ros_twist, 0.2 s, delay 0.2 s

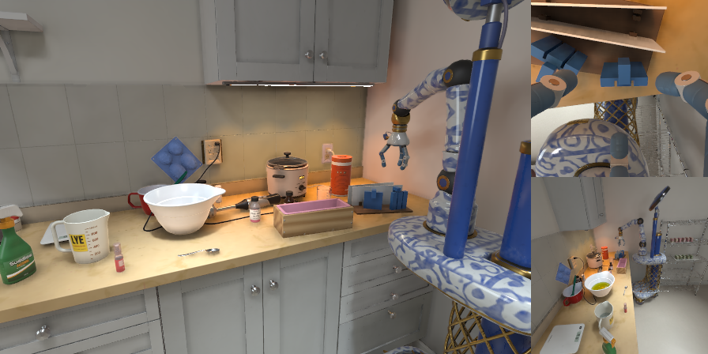R 406 -102 211, 1 -1 -100, -62 -78 0, 74, tips 0 -48 147, 38 21 147, -37 21 147. Base. Camera -538 938 497, 89 -38 -25, -39 -92 -1

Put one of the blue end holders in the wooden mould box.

twist: {linear: {x: 0.000, y: -0.008, z: -0.051}, angular: {x: 0.01, y: 0.00, z: 0.00}}
gripper: {position: 0.048}
thumb: {thumb_x: 0.000, thumb_y: 0.033, thumb_z: 0.000}
index: {index_x: 0.000, index_y: 0.000, index_z: 0.000}
middle: {middle_x: 0.000, middle_y: 0.000, middle_z: 0.000}
cmd_vel: {linear: {x: 0.000, y: 0.000}, angular: {z: 0.00}}
